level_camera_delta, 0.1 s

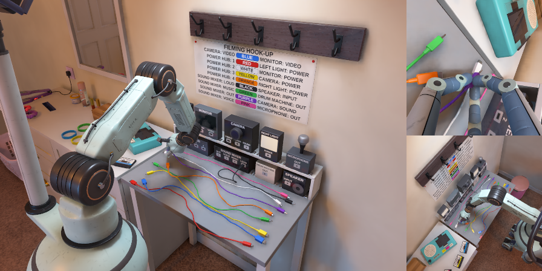R -189 809 1241, -46 70 55, 44 -36 82, 5, tips 0 -12 146, 5 3 143, -12 8 146. Base. Camera 863, -2 51 86, 100 4 0

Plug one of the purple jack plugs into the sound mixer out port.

R520496489501519501495t500504498i501500501m502495498 B500500500
